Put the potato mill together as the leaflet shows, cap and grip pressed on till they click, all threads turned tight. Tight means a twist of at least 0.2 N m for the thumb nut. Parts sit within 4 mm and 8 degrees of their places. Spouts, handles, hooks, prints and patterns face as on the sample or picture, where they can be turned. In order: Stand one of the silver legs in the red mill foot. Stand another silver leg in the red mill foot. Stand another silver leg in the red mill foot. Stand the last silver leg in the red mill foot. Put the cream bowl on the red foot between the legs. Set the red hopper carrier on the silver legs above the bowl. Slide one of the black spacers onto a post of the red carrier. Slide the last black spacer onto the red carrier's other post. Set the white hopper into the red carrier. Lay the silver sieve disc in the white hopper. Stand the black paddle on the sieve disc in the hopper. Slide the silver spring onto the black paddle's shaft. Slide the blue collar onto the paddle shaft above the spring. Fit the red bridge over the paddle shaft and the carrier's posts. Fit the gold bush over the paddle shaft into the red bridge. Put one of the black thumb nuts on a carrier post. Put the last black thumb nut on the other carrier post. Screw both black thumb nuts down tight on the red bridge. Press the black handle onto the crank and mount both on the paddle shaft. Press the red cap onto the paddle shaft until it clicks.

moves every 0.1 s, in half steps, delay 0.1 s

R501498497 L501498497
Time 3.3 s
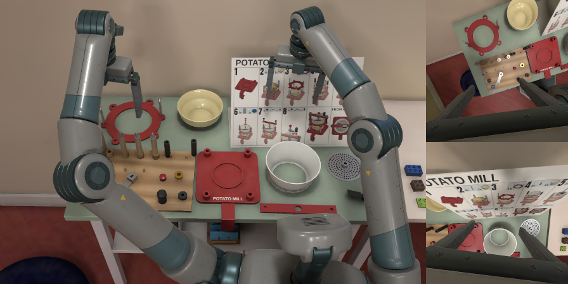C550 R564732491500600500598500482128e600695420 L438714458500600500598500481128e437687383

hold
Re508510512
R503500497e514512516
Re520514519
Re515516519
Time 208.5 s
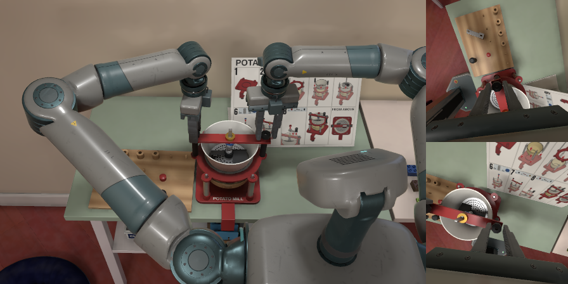C550 R542734454500600500599500513034e627665442 L492734455500600500515500599032e420662409

hold
R501498497500500500497 L501498497500500500497
hold
R503498497500500500497 L503498497501500502497
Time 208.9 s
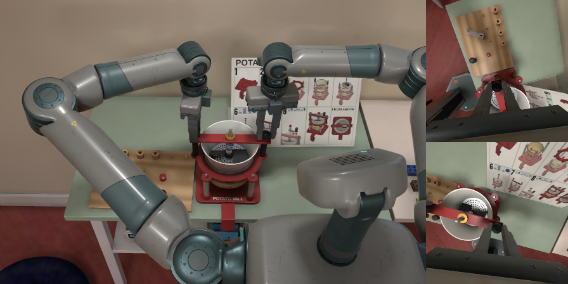C550 R542734454500600500599500513028e626665442 L492734455500600500515500599027e420662409

hold
hold
R504500498500514500500 L503498497500514500500
R502500499500538500500 L503498497500540500500e501502502
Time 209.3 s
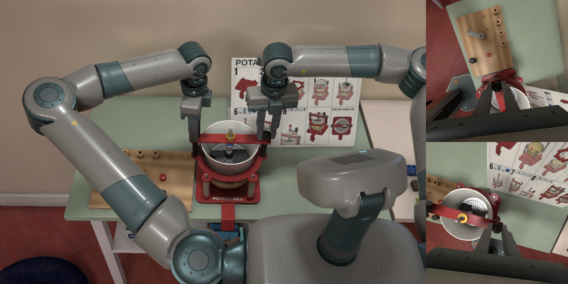C550 R542734454500600500599500513026e626665442 L492735455500600500515500599026e421662409

R502500499500570500496 L503498497500574500496
R501500497500602500509e494474492 L502498499500606500509
R501500497500622500500 L502498499500628500500
R502500499500632500500 L502498499500640500500
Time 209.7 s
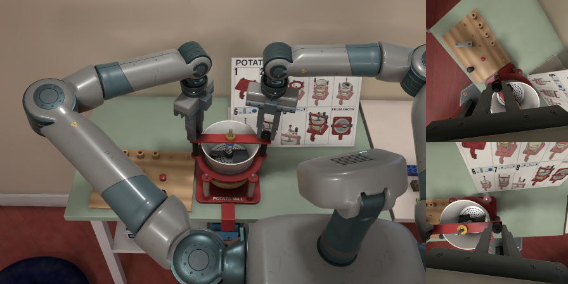C550 R542734454500600500596500471026e626663441 L492735455500600500556500583026e420663410

R504500498500636500500 L503498497500644500500e499520507
R504500498502638499500e491460484 L503498497500644500500
R504500498502638499500 L503498497500644500500
R504498498502638499500 L501498497500644500500
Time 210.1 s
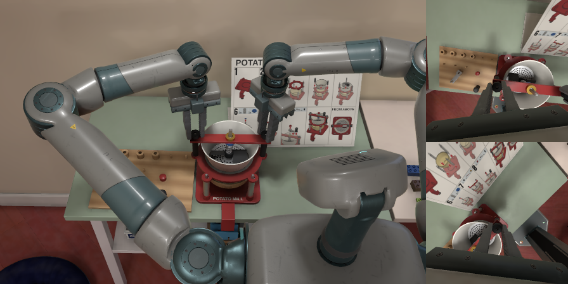C550 R542734454500600500547500412027e625656439 L492735455500600500599500515026e420667410

R504498498500638500500e485458481 L501498497500646500500
R504498498500638500500 L501498497500646500500
R504498498500640500500 L501498497501644502500e501516506
R504498498500640500500 L501498497501644502500
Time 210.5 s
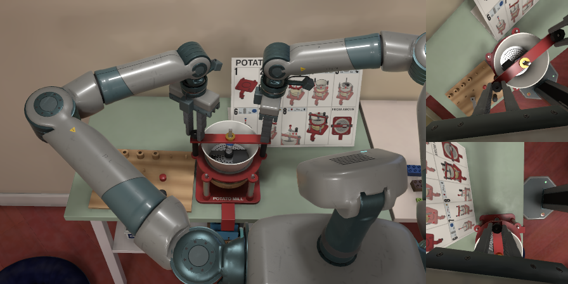C550 R542734454500600500470500405027e623649435 L492735455501600500577500436026e419671411

R504498498500638500500 L499498498501644502500
R504498498499638498500e471450471 L499498498501644502500e501516506
R503498497499638498500 L499498498501644502500
R503498497501638497500 L499498498501646502500
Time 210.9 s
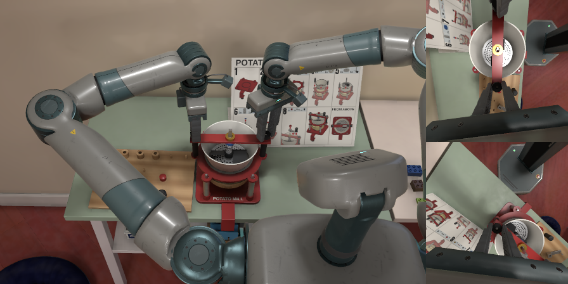C550 R542734454499600499410499455027e620641431 L492735455500600500505500400026e419673412

R504498498501638497500 L499498498501646502500e501516506
R504498498502638499500 L499498498500644500500
R504498498502638499500 L502498499500644500500
R504498498500638500500 L502498499500644500500e500514504
